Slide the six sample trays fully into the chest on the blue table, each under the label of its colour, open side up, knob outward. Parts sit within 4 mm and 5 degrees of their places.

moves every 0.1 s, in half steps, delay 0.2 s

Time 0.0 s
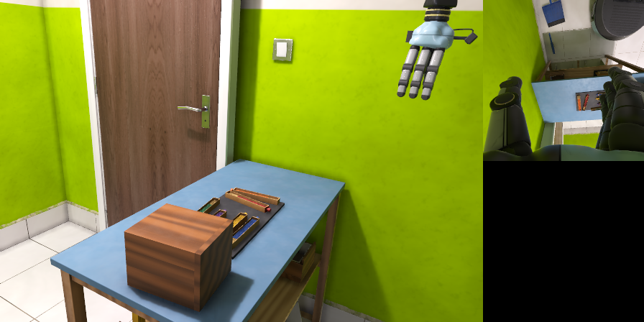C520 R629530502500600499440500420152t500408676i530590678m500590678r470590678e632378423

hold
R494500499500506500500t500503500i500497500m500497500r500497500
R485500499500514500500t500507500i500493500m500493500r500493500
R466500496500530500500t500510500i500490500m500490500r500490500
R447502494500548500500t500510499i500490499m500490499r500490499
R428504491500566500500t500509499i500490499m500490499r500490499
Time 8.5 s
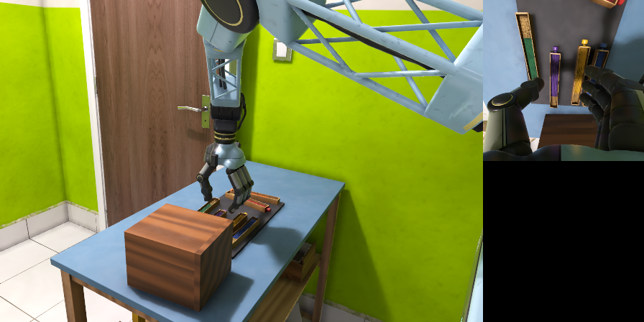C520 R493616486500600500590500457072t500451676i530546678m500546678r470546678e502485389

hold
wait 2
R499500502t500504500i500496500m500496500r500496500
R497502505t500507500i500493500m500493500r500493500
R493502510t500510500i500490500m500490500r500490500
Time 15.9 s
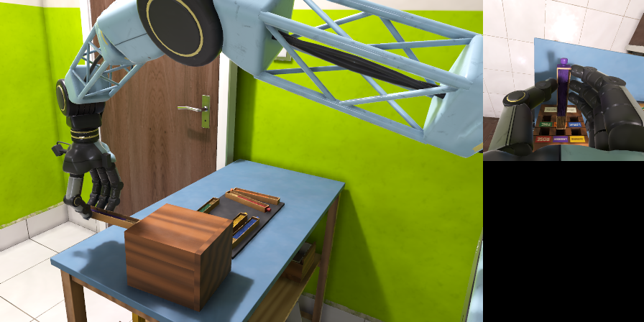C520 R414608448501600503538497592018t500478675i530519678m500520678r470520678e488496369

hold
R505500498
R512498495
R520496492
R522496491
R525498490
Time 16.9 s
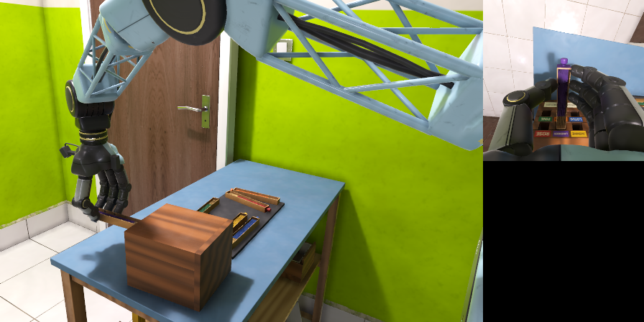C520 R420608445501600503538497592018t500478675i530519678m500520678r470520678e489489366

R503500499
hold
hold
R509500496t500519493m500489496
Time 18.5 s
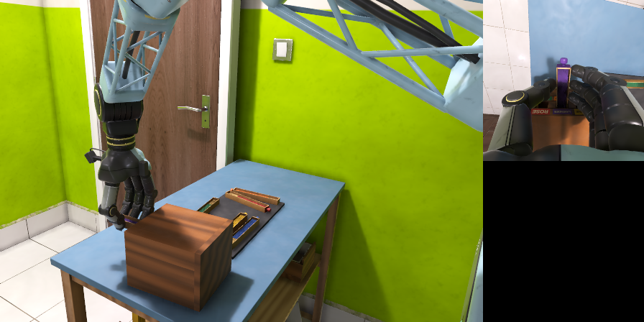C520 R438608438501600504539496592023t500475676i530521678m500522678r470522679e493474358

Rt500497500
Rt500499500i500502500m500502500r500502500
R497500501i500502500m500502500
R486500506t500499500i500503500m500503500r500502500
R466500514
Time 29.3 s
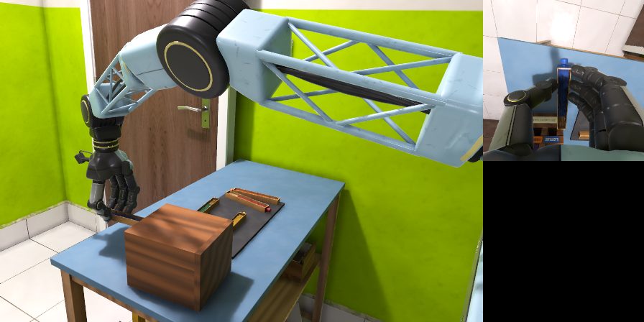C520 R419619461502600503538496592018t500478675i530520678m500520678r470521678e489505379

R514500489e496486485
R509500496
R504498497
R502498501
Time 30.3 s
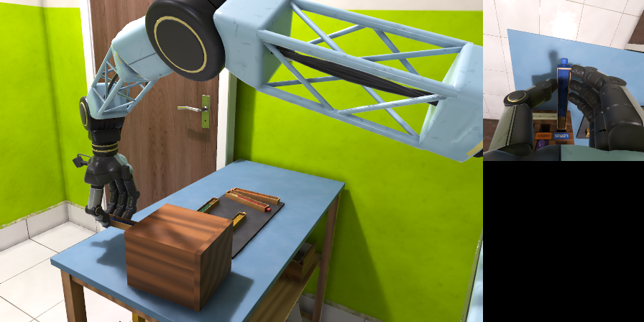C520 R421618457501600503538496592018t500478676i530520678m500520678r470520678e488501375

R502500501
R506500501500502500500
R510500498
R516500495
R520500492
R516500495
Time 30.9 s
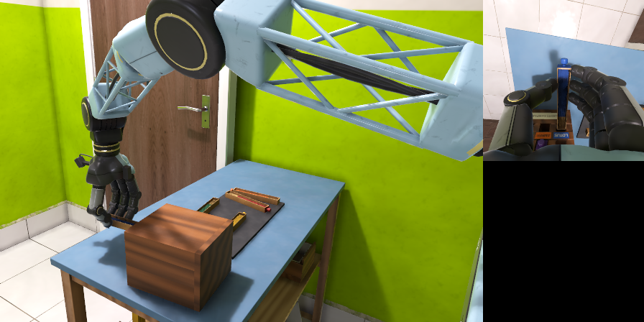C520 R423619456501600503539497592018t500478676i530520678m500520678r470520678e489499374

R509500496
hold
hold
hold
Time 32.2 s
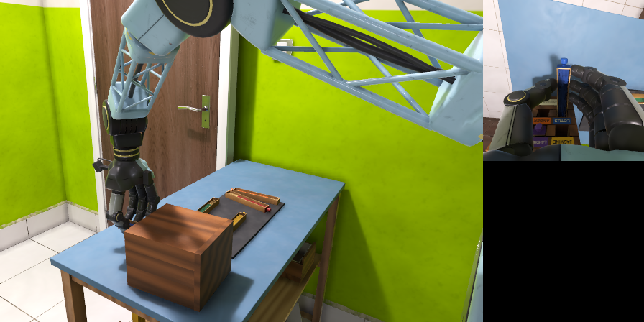C520 R439619450501600503539497592019t500477676i530520678m500520678r470521677e492484368

Rt500500499i500501500m500501500r500501500
R500500500i500501500m500501500r500501500
Rt500497500i500503500m500503500r500503500
Rt500496501i500504500m500504500r500503500
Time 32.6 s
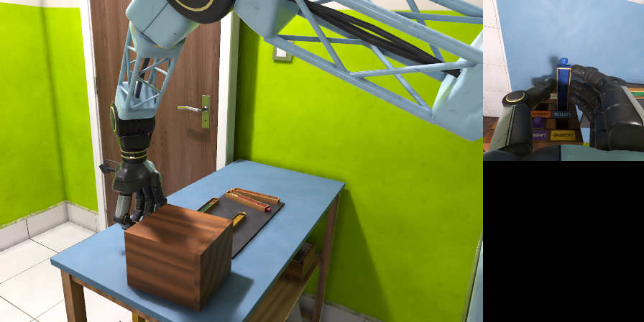C520 R441619449501600503539497592023t500475676i530521678m500522678r470522678e492483368

Rt500497501i500502500m500502500
Rt500498500i500502500m500502500
R497500501
R488500505t500498500i500502500m500502500r500502500
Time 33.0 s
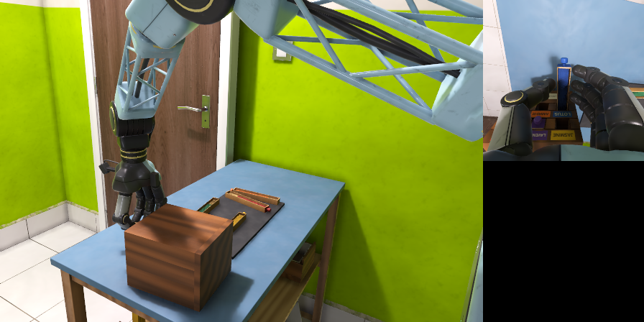C520 R441619449501600503539497592029t500472676i530525678m500525678r470525678e492483368

R471500512
R448500523t500499500
R429500529e481566520
R419500533e484576528
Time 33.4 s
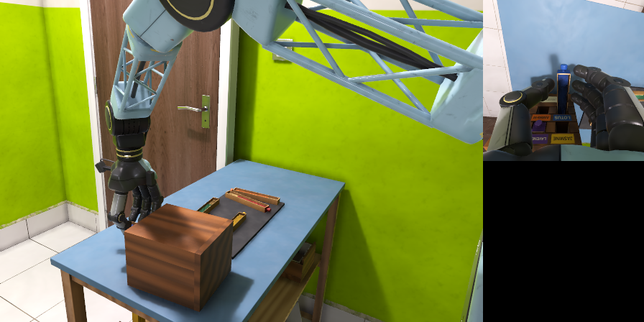C520 R435619451502600503539496592032t500471676i530526678m500527679r470527678e491488370

R419502529
R436504512499500502500
R454506493496500503500
R477506475496498504500
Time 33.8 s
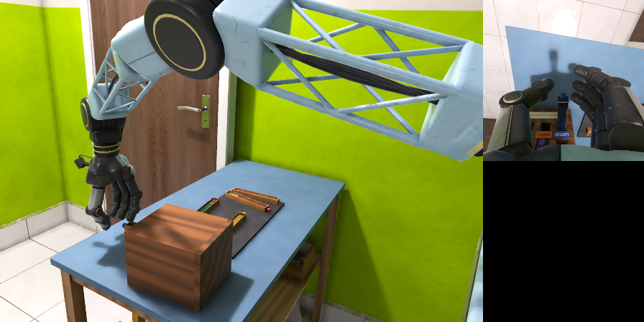C520 R420619457502600503539497592033t500471676i530527678m500527679r470527678e488503376

R496506471496498504500
R523502471
R545500473
R561498472
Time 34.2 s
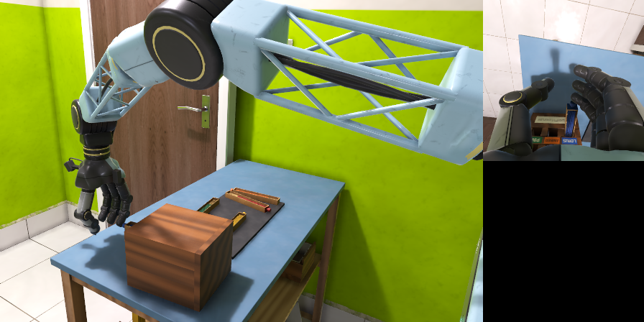C520 R418620451500600500538500592033t500471676i530527678m500527679r470527678e488502374

R566496471
R568496471
R566498475e510450471
R555498479e507462477
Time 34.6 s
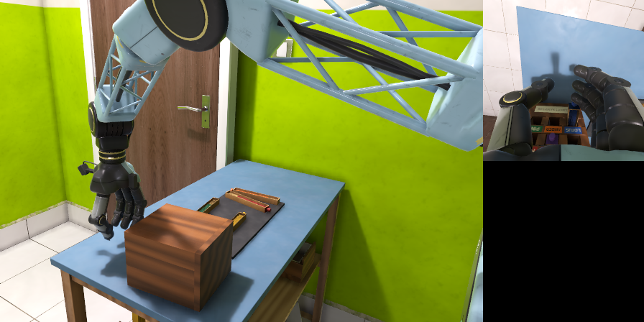C520 R431620446500600500538500592033t500471676i530527678m500527679r470527678e490488368

R540498482e507472486
R525500490
R511500496
R504500497
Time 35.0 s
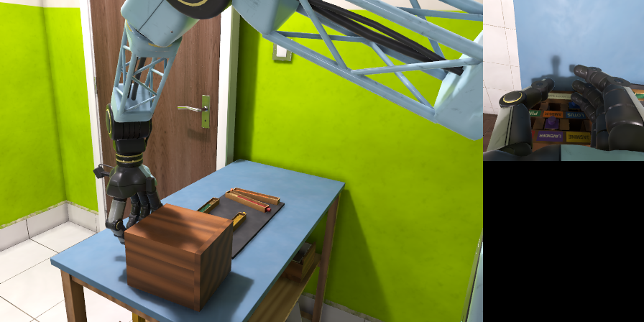C520 R440620442499600500538500592033t500471676i530527678m500527679r470527678e492481365

hold
hold
hold
R496500513500506500500
R494500530500514500500
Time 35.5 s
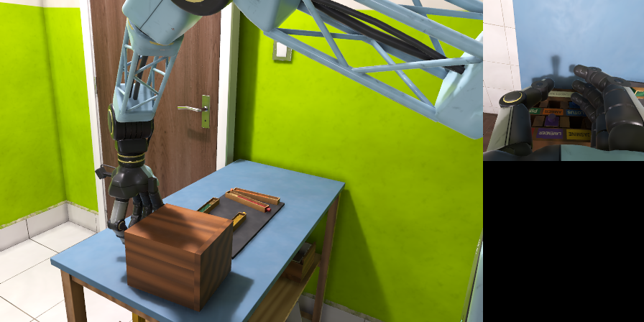C520 R441620442500600500538500592033t500471676i530527678m500527679r470527678e492481365

R509500558500526500500
R528500579500540500500
R560498586500552500500
R583498580500560500500
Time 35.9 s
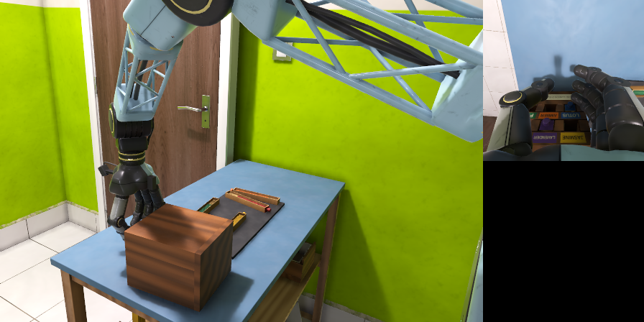C520 R442620450500600500550500587033t500471676i530527678m500527679r470527678e492486371

R600496568500566500500
R606498560500566500500e516492526
R608498556502566501500e515492523
R608496552502566501500e515492523
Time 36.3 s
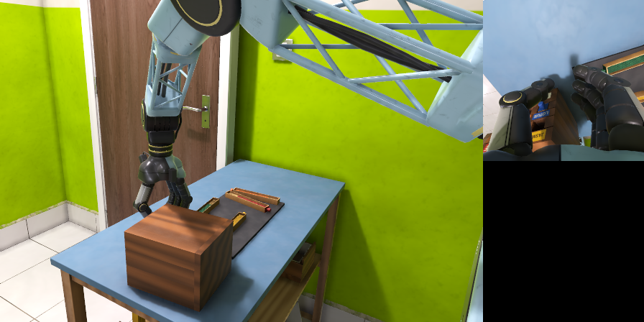C520 R459619465500600500582500557033t500471676i530527678m500527679r470527678e495486378

R609494550500566500500
R612496549498566499500
R608498548499566497500
R600498546501564498500
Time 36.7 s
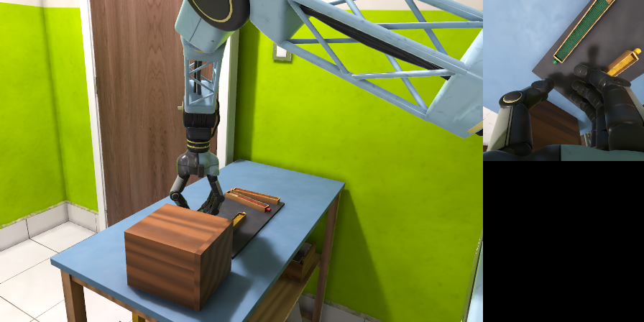C520 R481619476499600500599501513033t500471676i530527678m500527679r470527678e499484384

R581498539501556498500
R566500533500548500500e507514521
R544508524500534500500
R525518517500520500500
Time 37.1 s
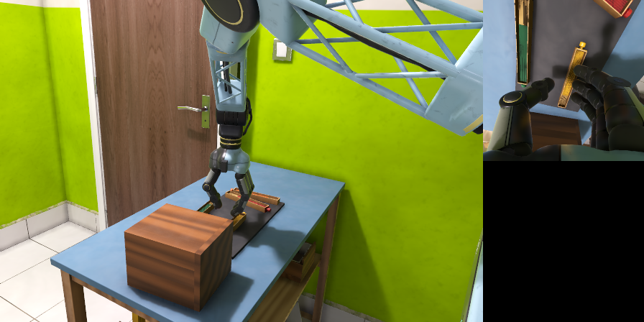C520 R500618485500600500595500469033t500471676i530527678m500527679r470527678e502485390

R512526508
R504526502501502498500
R498516499
hold
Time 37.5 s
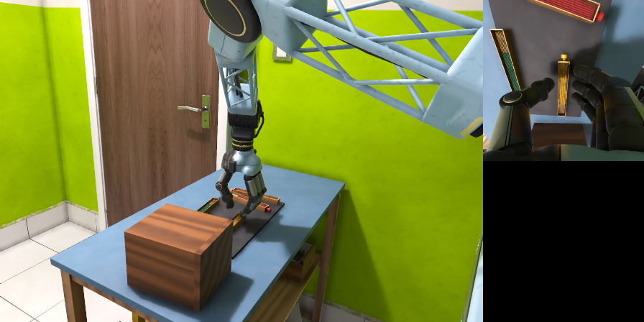C520 R505622488500600500590500457033t500471676i530527678m500527679r470527678e502489393

hold
hold
hold
hold
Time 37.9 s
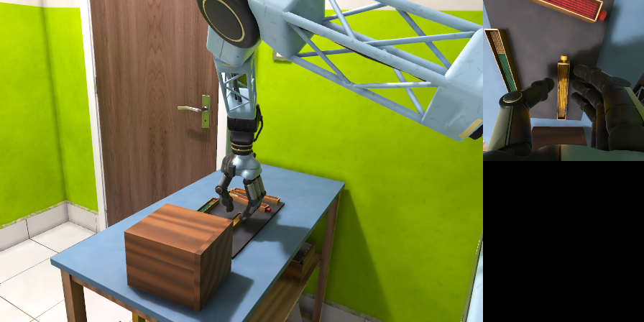C520 R505624488500600500590500457033t500471676i530527678m500527679r470527678e502490393

hold
R500500500
R497502501499498502500
R497512501
R497522501500498500500
R498528499500498500500
R500528500
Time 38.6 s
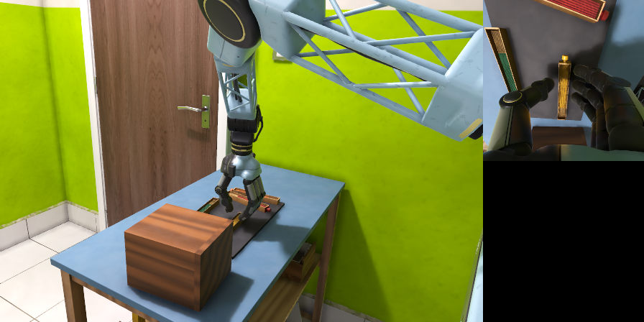C520 R504625488500600500591500458033t500471676i530527678m500527679r470527678e502491394

R502520501
R502512501
R500504500
R500502500
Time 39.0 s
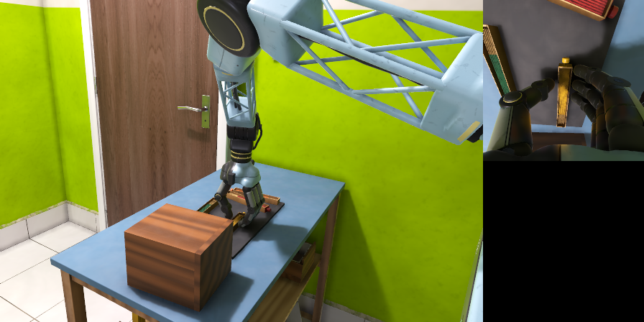C520 R504630488500600500591500459033t500471676i530527678m500527679r470527678e502493395

hold
hold
Rt500502500i500497500m500497500r500499500
Rt500505500i500494500m500494500r500495500
Rt500505500
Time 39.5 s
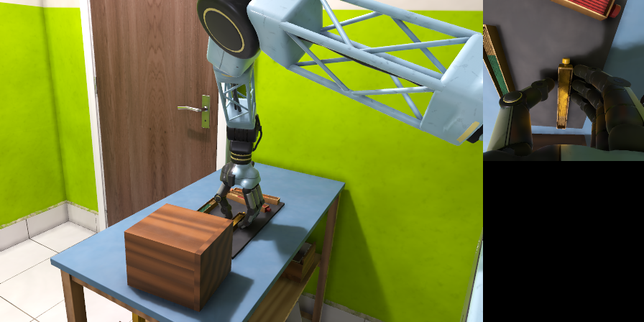C520 R504631488500600500591500459032t500471676i530526678m500526679r470527678e502494395

Rt500505500i500494500m500494500r500495500
Rt500505500i500494500m500494500r500495500
Rt500500499i500499499m500498499r500495500
Rt500502499i500498499m500498499r500499500
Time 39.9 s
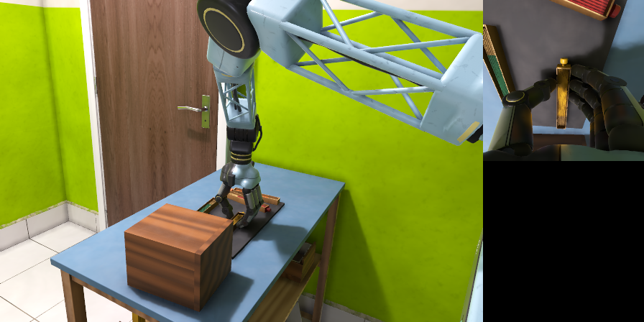C520 R504630488500600500591500459022t500475676i530520679m500521679r470522678e502494395

Rt500510497i500495498m500494498r500497499
Rt500519493i500490497m500490497r500494497
Rt500524490i500487496m500487496r500490496
R500498500
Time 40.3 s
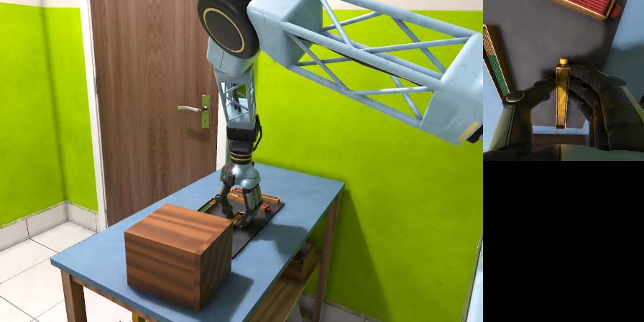C520 R504631488500600500591500459020t500476676i530519678m500520678r470520678e502494395

R500486500m500487495r500489496
R498470499500498500500t500521491
R487452500500492500500
R470444498500484500500
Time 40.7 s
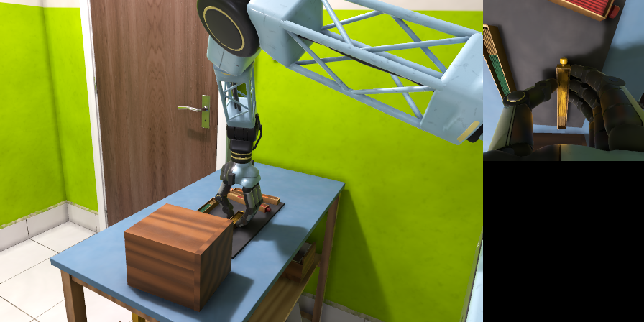C520 R504628488500600500591500459018t500478675i530519678m500519678r470520678e502492395

R438454494499470497500
R411468491499456497500e483502476
R387480488499440497500e480512477
R381482487500430500500e484514483
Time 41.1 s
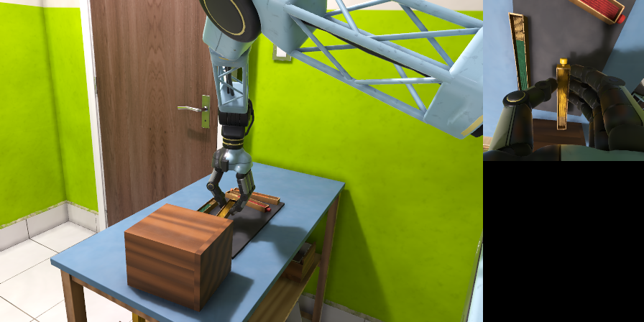C520 R493618487501600500598499478018t500477675i530519678m500519678r470520678e501488390

R378482484500424500500
R380482480500422500500
R379482478501422498500
R380482476500424500500
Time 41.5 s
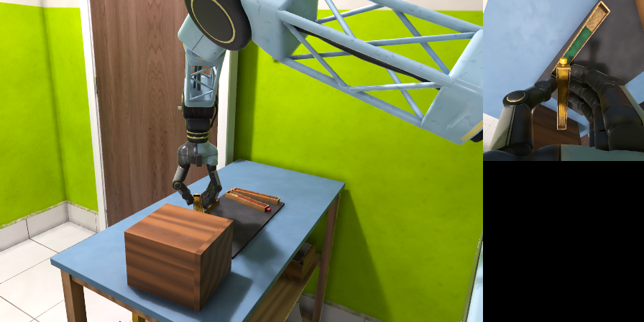C520 R468615484502600500595498531018t500478675i530519678m500519678r470520678e498491387

R380482471500424500500
R381482470502426501500
R383482461502434501500
R386484456502446501500
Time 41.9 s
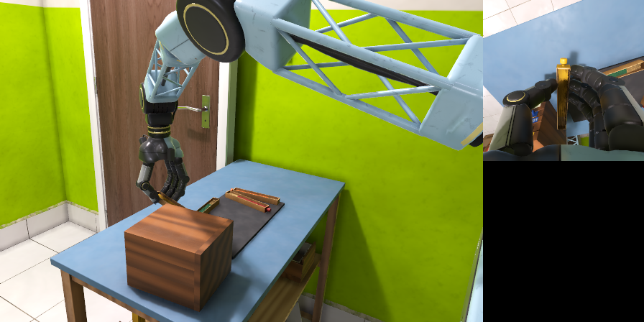C520 R443611479503600502565497576018t500478675i530519678m500519678r470520678e495496386

R397486446499462502500e479534480
R414490439499476502500
R443494436
R475496438
